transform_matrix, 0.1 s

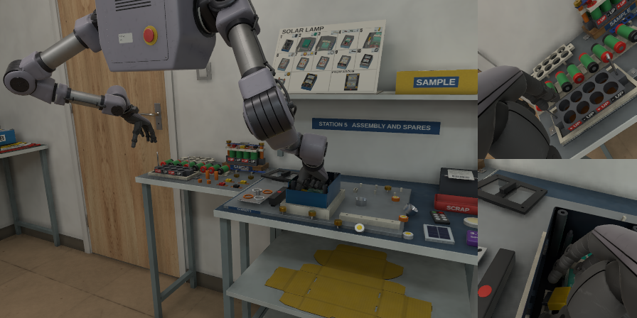R 277 -330 57, 2 40 -92, 99 -16 -5, 20, tips 14 22 124, 23 70 125, 5 44 67, -11 40 60, -27 38 54. L 275 360 178, 0 0 -100, -100 0 0, 96, tips 15 12 123, 26 -105 124, 5 -106 125, -16 -106 122, -40 -102 103. Base. Camera -826 -715 451, 85 48 -23, 48 -87 -3
right matrix: 0.162 0.987 0.017 0.277 0.902 -0.156 0.402 -0.330 0.399 -0.050 -0.915 0.057; gripper: 0.020; thumb: 0.014 0.022 0.124; index: 0.023 0.070 0.125; middle: 0.005 0.044 0.067; ring: -0.011 0.040 0.060; little: -0.027 0.038 0.054
left matrix: 0.000 -1.000 0.000 0.275 -1.000 0.000 0.000 0.360 0.000 0.000 -1.000 0.178; gripper: 0.096; thumb: 0.015 0.012 0.123; index: 0.026 -0.105 0.124; middle: 0.005 -0.106 0.125; ring: -0.016 -0.106 0.122; little: -0.040 -0.102 0.103
base: 0.000 0.000 0.000

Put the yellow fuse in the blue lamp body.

right matrix: 0.163 0.987 0.017 0.276 0.902 -0.156 0.402 -0.330 0.399 -0.050 -0.915 0.057; gripper: 0.022; thumb: 0.015 0.020 0.124; index: 0.022 0.071 0.125; middle: 0.005 0.044 0.073; ring: -0.011 0.040 0.065; little: -0.027 0.038 0.059
